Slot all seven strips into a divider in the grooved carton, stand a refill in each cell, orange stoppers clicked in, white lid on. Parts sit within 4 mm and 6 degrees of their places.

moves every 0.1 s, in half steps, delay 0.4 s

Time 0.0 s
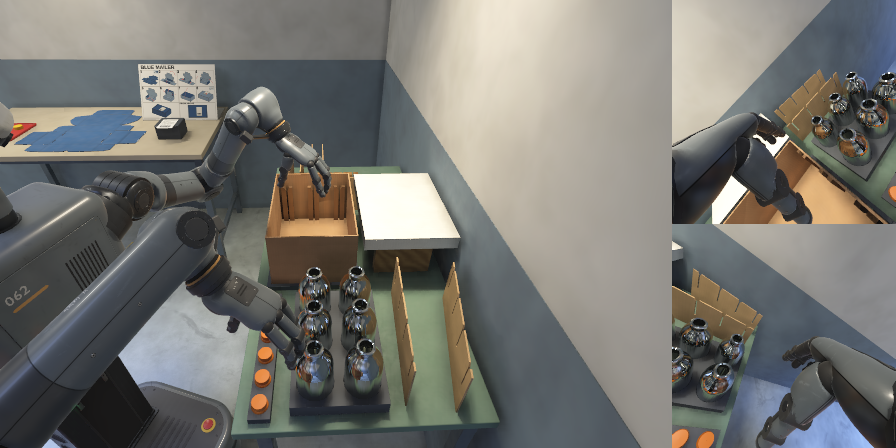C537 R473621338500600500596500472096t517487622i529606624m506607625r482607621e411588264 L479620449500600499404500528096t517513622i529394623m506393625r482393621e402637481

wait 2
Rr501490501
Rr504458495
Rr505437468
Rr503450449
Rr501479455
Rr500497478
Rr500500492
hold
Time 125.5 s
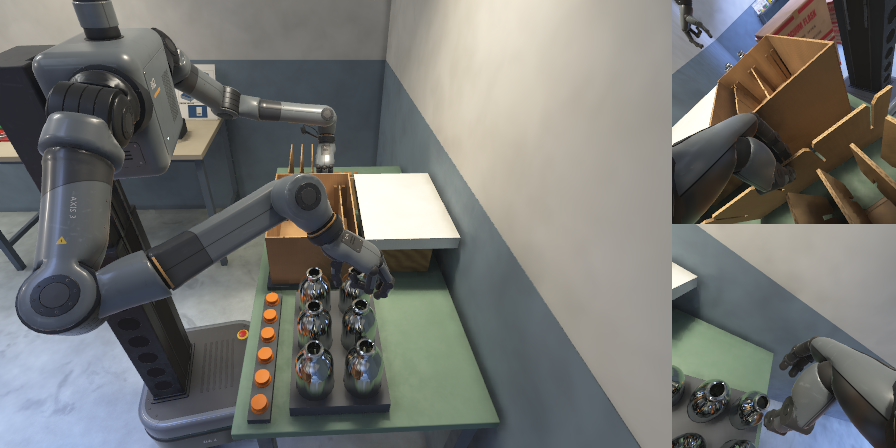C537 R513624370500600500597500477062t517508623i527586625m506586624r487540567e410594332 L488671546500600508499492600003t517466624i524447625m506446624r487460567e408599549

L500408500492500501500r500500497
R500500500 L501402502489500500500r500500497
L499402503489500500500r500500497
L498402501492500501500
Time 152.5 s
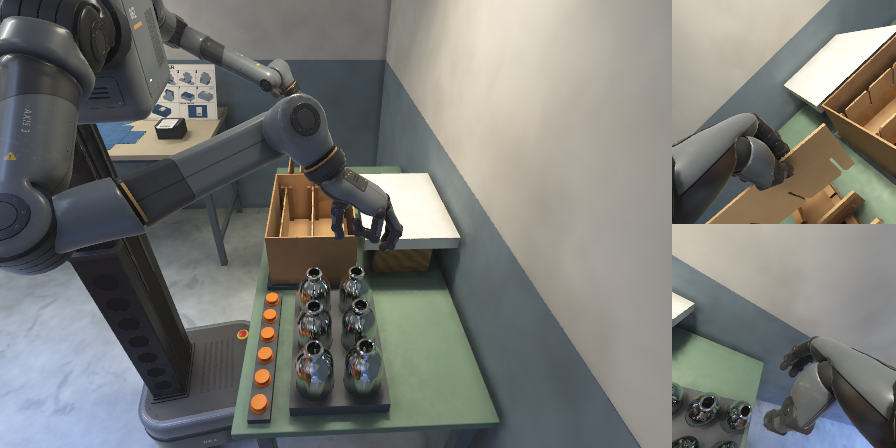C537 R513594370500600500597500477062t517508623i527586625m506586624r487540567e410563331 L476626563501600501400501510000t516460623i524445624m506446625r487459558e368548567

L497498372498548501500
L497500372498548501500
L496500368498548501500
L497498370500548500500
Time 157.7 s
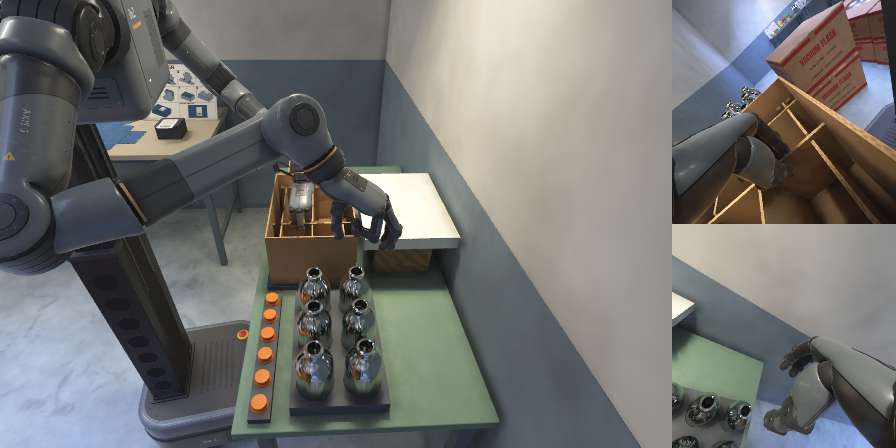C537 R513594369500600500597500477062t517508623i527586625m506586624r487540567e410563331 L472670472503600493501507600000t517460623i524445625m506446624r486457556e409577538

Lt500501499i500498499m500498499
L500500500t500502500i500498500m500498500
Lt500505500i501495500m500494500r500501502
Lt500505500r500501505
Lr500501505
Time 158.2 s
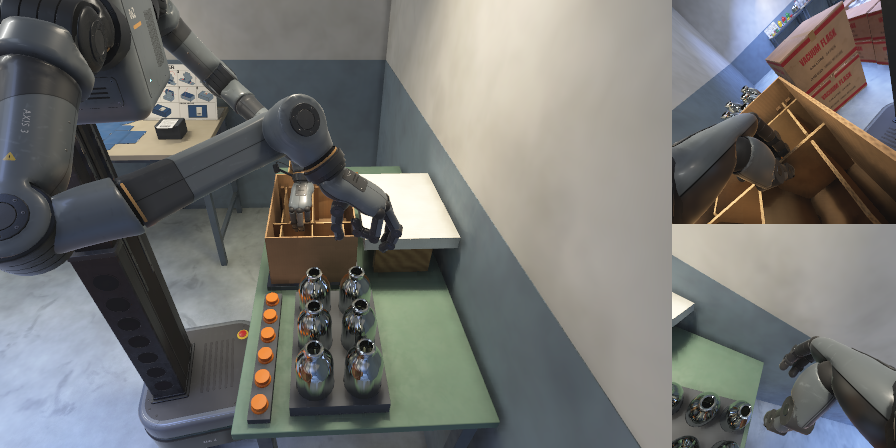C537 R513594369500600500597500477062t517508623i527586625m506586624r487540567e410563331 L472670472503600493501507600001t517462624i524444625m506445625r486457556e409577538

Lr500501505
L500496500t500503500i500497500m500497500r500501505
L499482503t500505500i500496500m500495500r500501505
L499462509501496502500i500496500m500496500
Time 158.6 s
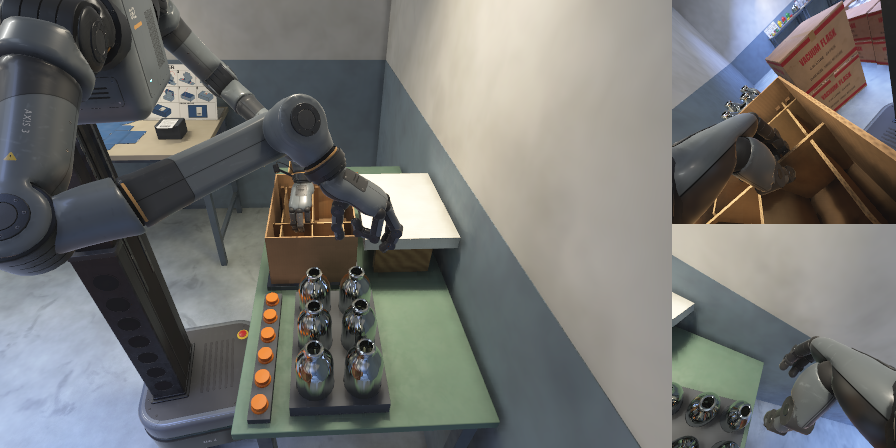C537 R513594369500600500597500477062t517508623i527586625m506586624r487540567e410563331 L472671472503600493501507600010t517466623i525439625m506440625r487458558e409577538

L498438530503486503500
L495422553506476504500
L493418577508466506500
L493422594506456506500
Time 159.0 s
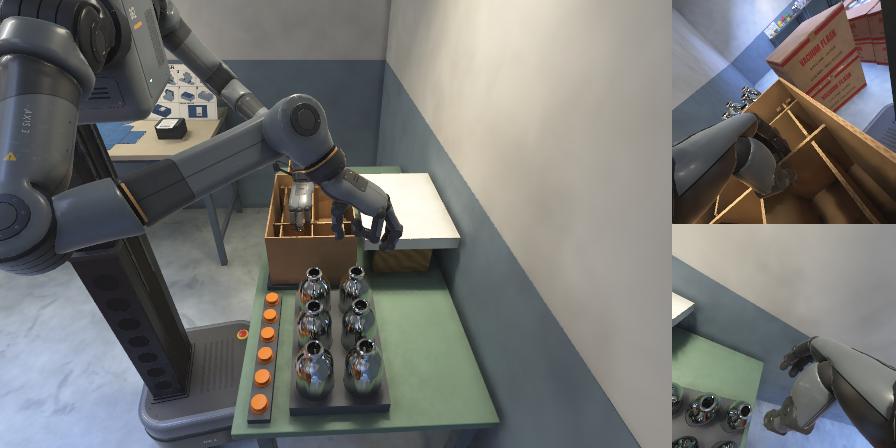C537 R513594369500600500597500477062t517508623i527586625m506586624r487540567e410563331 L472669472503600493501507600017t517470623i525436625m506436625r487459565e409577539

L492446611504448505500
L490474622503444501500
L490490629501440502500
L491498630500438500500
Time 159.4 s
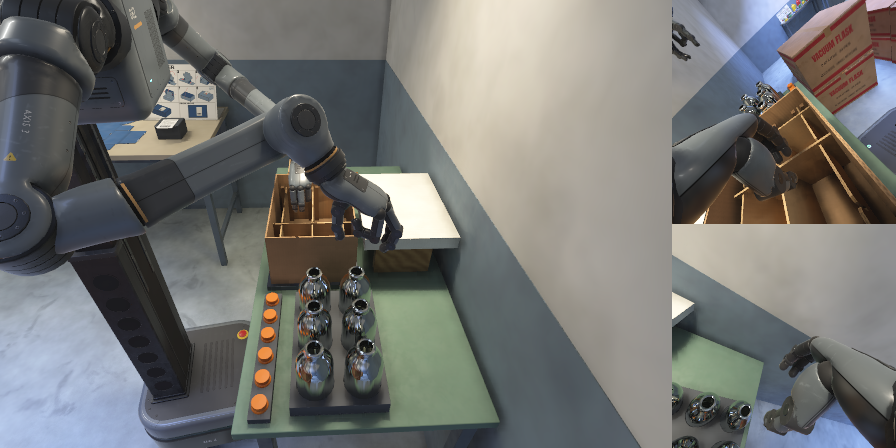C537 R513594369500600500597500477062t517508623i527586625m506586624r487540567e410563331 L471653483501600498485502599022t517472623i525434625m506434625r487460566e401570552

L491502630500440500500
L490502629500440500500
L491506630500440500500
L491510630502440499500
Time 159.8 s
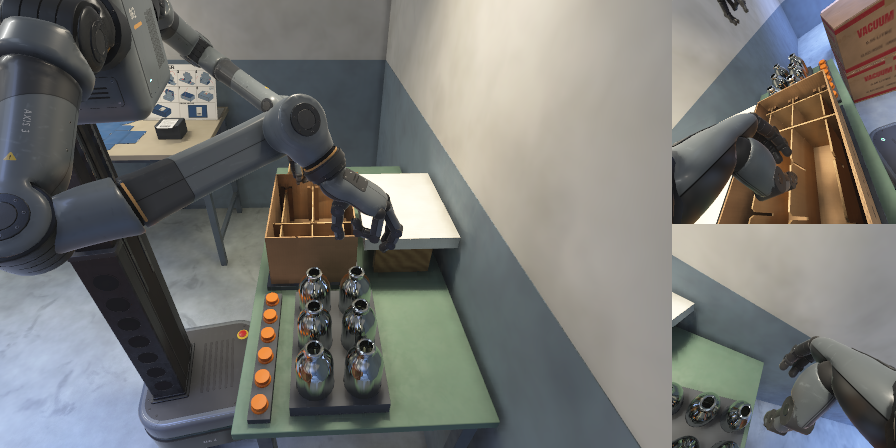C537 R513594370500600500597500477062t517508623i527586625m506586624r487540567e410563331 L469645509499600500446500584022t517472623i525434625m506434625r487460566e385560563

L491518630502440499500
L489526627500442500500
L491532613500448500500
L492536598502454499500
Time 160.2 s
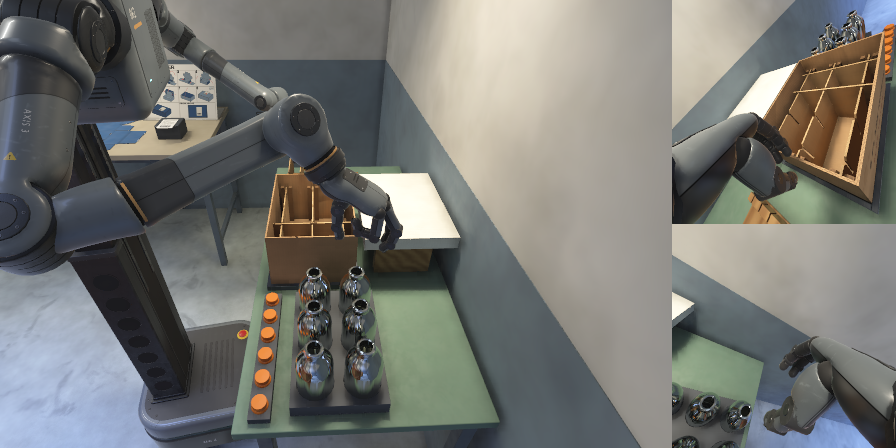C537 R513594370500600500597500477062t517508623i527586625m506586624r487540567e410563331 L468646537499600499414500552022t517472623i525434625m506434625r487460566e372554565

L494532572503466501500
L495522546503478501500
L499510522502490499500
hold
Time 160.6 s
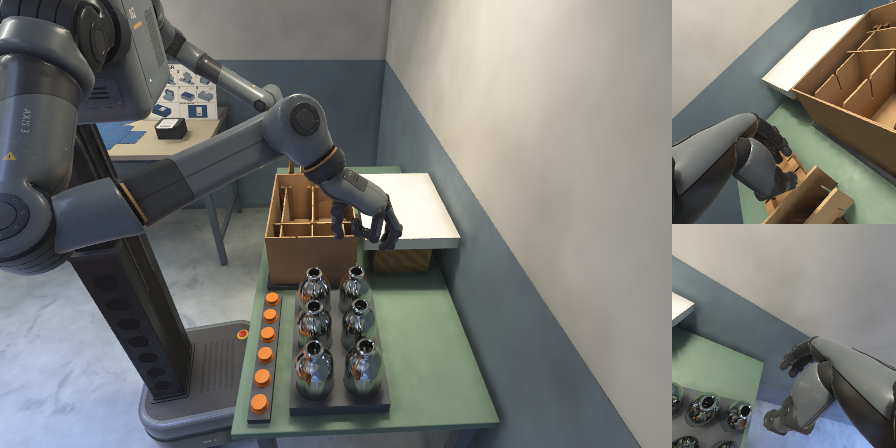C537 R513594370500600500597500477062t517508623i527586625m506586624r487540567e410563331 L466650564500600498401500512022t517472623i525434625m506434625r487460566e366557563

hold
hold
L502518499t500496500i500505500m500505500
L502536499
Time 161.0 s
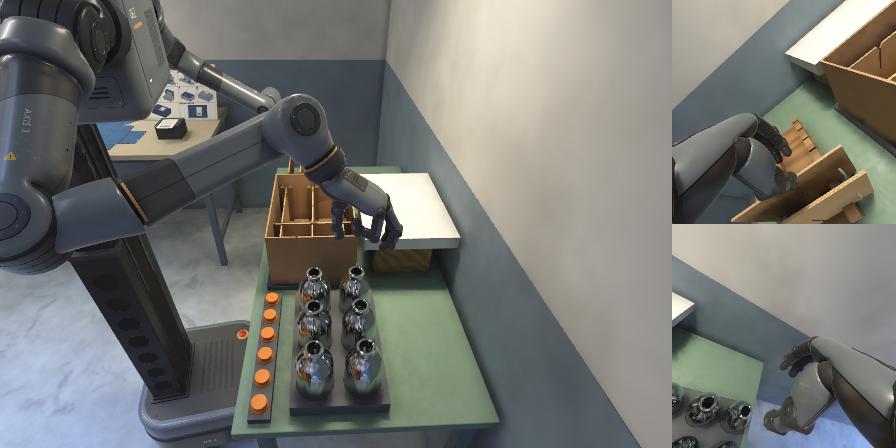C537 R513594370500600500597500477062t517508623i527586625m506586624r487540567e410563331 L465655575500600499400499494022t517472623i525434625m506434625r487460566e365562559

L501550497502500499500i500505500m500505500
L501554497t500497501i500505500m500505500
L501546497i500505500m500505500
L500534500t500496500i499505500m500505500
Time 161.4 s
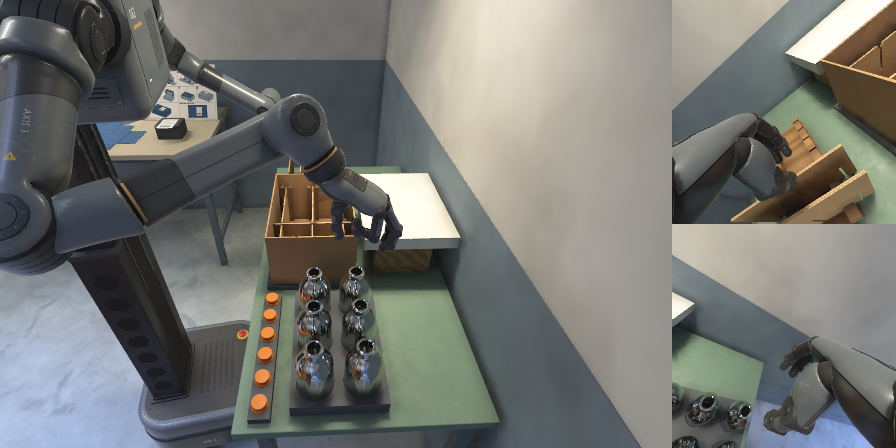C537 R513594369500600500597500477062t517508623i527586625m506586624r487540567e410563331 L465656575500600499400500494020t517472623i525435625m506435625r487460566e366563559

L500518500t500494500i499506500m500505500
L498506501t500494500i499506500m500505500
Lt500495500
Lt501490496i500505497m500505497r500500499
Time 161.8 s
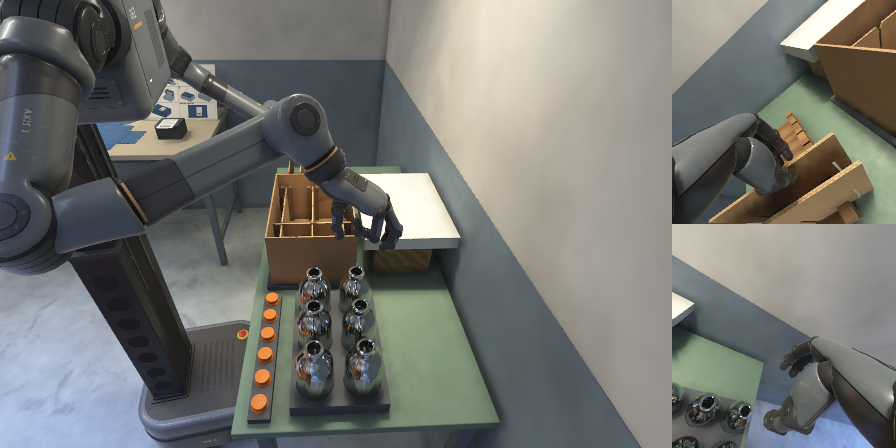C537 R513594370500600500597500477062t517508623i527586625m506586624r487540567e410563331 L465667574500600500400500494009t517468624i525442625m506442625r487460566e370569555

L500498500t503478491i499510495m500509494r500500497
L500480500t504470486i499514493m500513492
L500456500t504472486r500500497
L499424498500502500500i499515493m500514492r500500497
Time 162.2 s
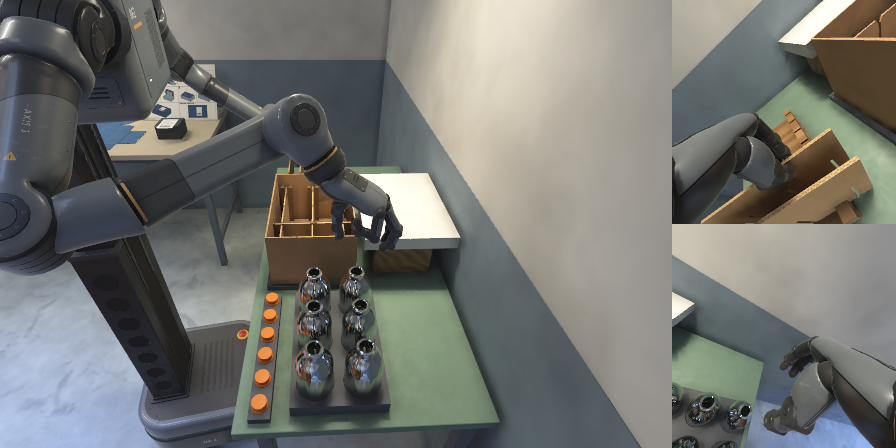C537 R513594369500600500597500477062t517508623i527586625m506586624r487540567e410563331 L465669574500600500400500494001t517464625i524447626m506446625r487460566e371570554

L499396496500504500500t504472487r500500497
L499380485500508500500r500500497
L501374474500516500500
L504374465498522501500i499516493r500499497
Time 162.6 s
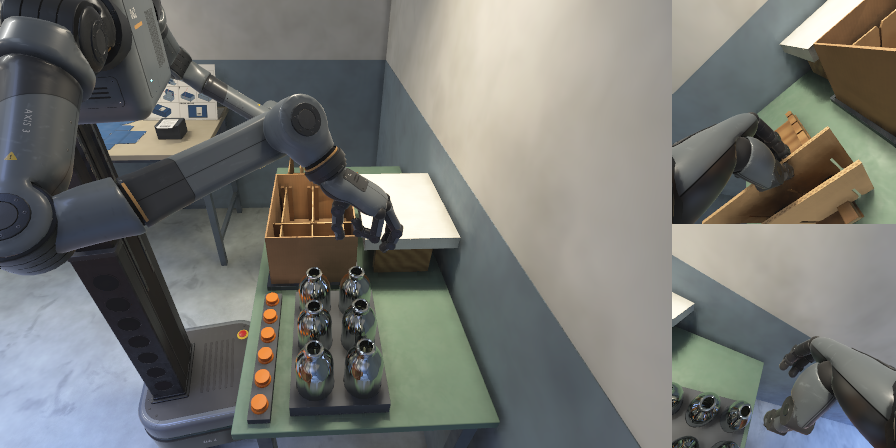C537 R513594370500600500597500477062t517508623i527586625m506586624r487540567e410563331 L465665574500600500400500494000t516461623i524447624m506447624r487460563e369568556

L506378456498528501500
L507396434499542503500
L507422417499554503500r500499499
L508452408498560501500
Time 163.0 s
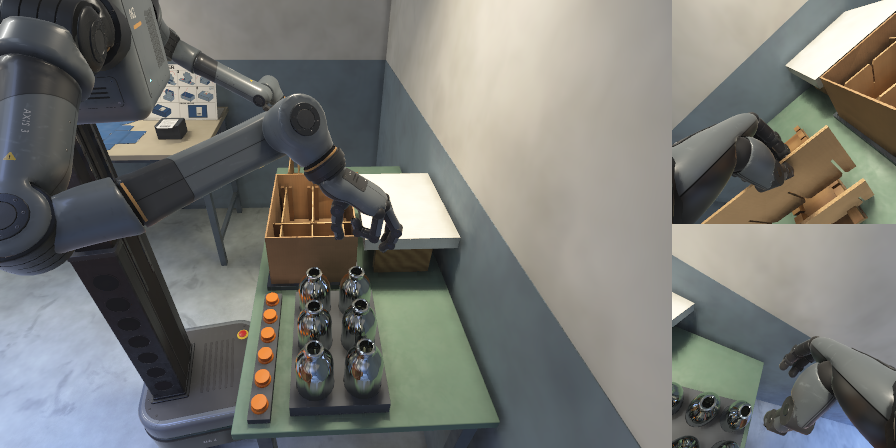C537 R513594370500600500597500477062t517508623i527586625m506586624r487540567e410563331 L465640572501600501400501501000t516461623i524447624m506447624r487459560e361554563

L507480406498562501500
L507494406498562501500
L509498406498562501500
L510500407498562501500
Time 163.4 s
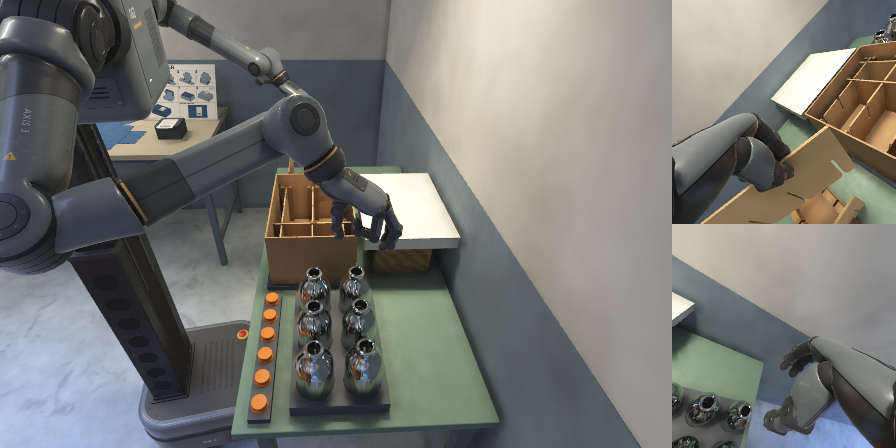C537 R513594370500600500597500477062t517508623i527586625m506586624r487540567e410563331 L467618559500600501405500530000t516461623i524447625m506447624r487458557e364531571

L510500407500560500500
L510498414500556500500
L508498425498548501500
L506498445498536501500
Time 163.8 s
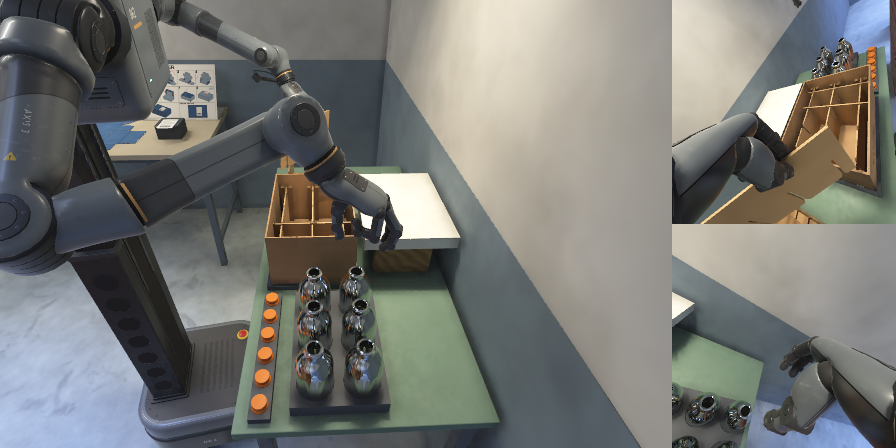C537 R513594370500600500597500477062t517508623i527586625m506586624r487540567e410563331 L468616538500600500427500569000t516461623i524447625m506447624r486458557e371534571

L503500465500524500500
L501500485500512500500
hold
hold
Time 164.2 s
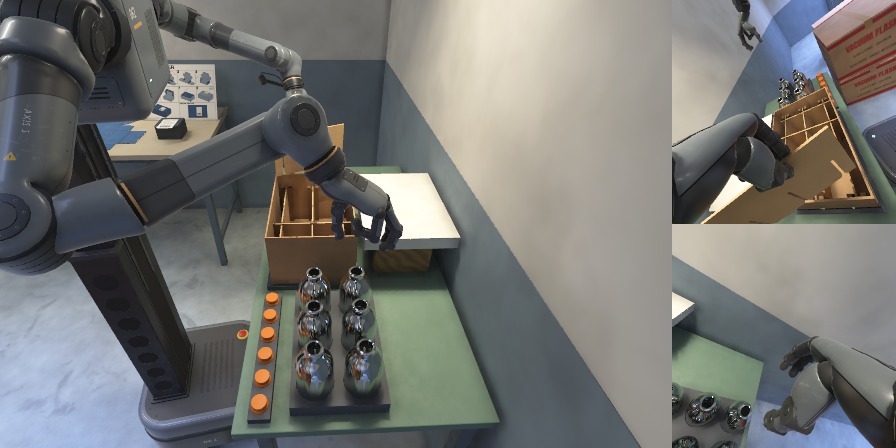C537 R513594369500600500597500477062t517508623i527586625m506586624r487540567e410563331 L470616520500600500462500592000t516461623i524447625m506447624r486458557e382545570

hold
L501500502495500498500
L501504502490502497500
L499522503490502497500
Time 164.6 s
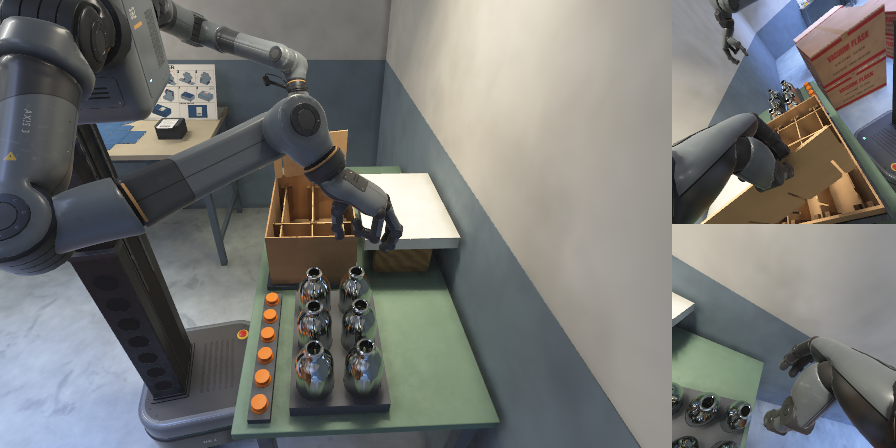C537 R513594369500600500597500477062t517508623i527586625m506586624r487540567e410563331 L470616515500600500473500596000t516461623i524447625m506447624r486458557e386548568

L499538504490504497500
L499540509493512498500t505473488
L499534515498520501500
L500528517502524499500
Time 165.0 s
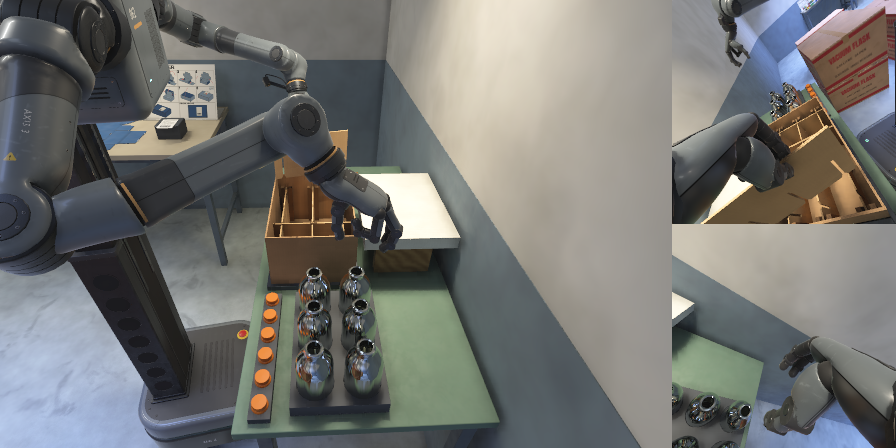C537 R513594369500600500597500477062t517508623i527586625m506586624r487540567e410563331 L471616515501600496473504596000t516461623i524447625m506447624r486458557e385548568

L498524518502524499500
L498518513500518500500
L499510509500512500500
L498504505
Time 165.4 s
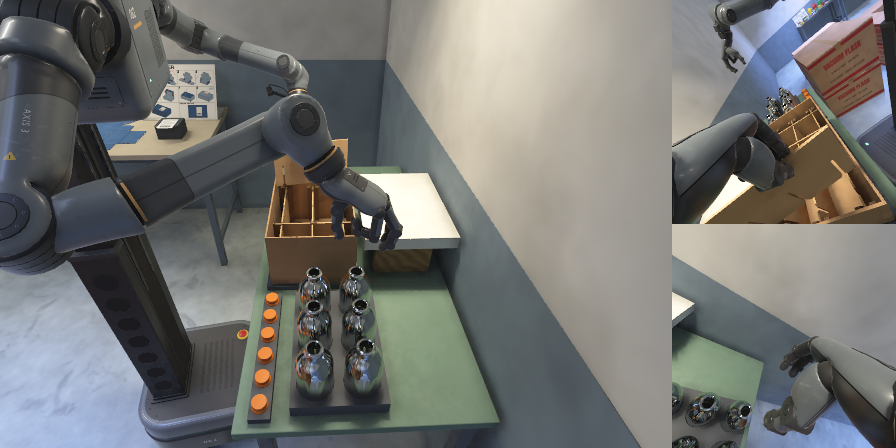C537 R513594370500600500597500477062t517508623i527586625m506586624r487540567e410563331 L470624517502600492482509598000t517461623i524447625m506447624r486458557e386553566

hold
hold
hold
L502512499500504500500
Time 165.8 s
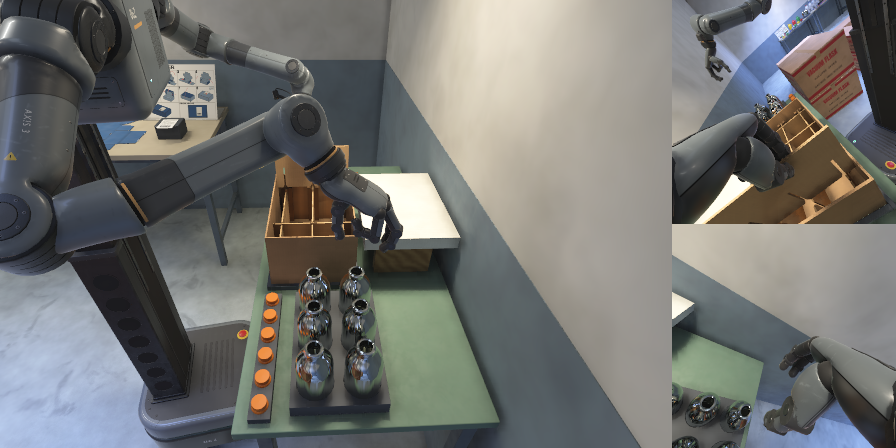C537 R513594369500600500597500477062t517508623i527586625m506586624r487540567e410563331 L470628520501600492496508600000t517462623i524447625m506447624r486458557e390555565

L502524499500506500500
L500534500
L500540500
L500554500
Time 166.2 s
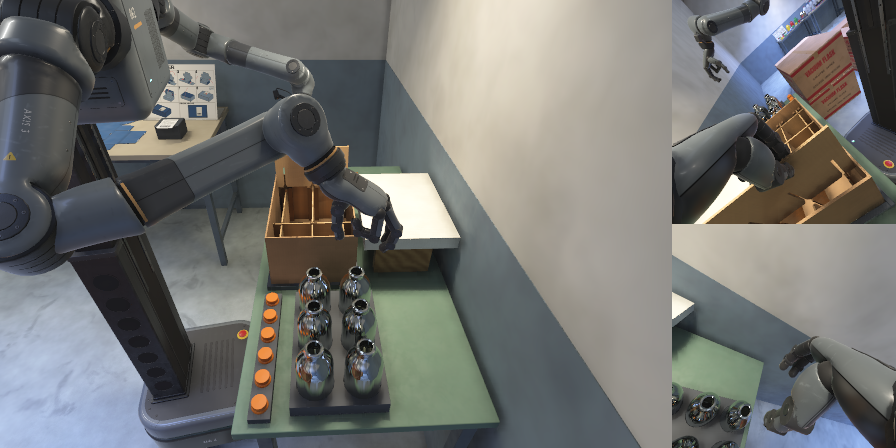C537 R513594369500600500597500477062t517508623i527586625m506586624r487540567e410563331 L470628520501600492496508600000t517462623i524447625m506447624r486458557e390555565

L500566500
L500566500
L500560500
L500550500504500501500
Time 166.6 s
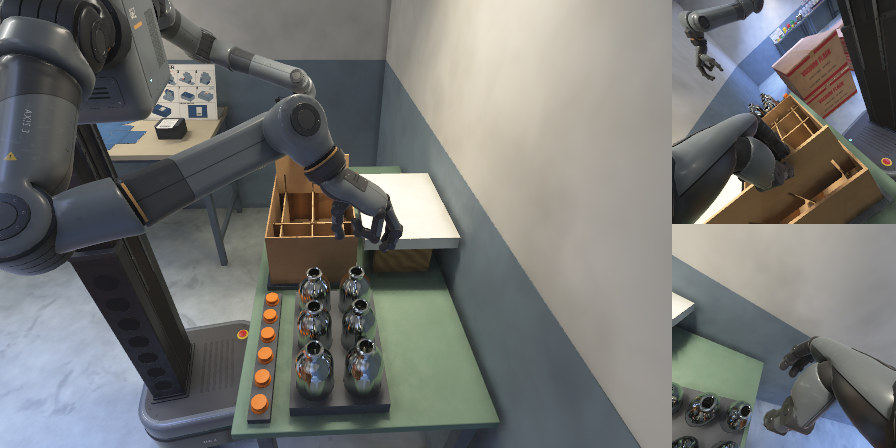C537 R513594370500600500597500477062t517508623i527586625m506586624r487540567e410563331 L470636520501600492499508600000t517462623i524447625m506447624r486458557e392558563

L499540498509500501500
L499534496517500500500
L500530494525500500500
L499530492532500501500
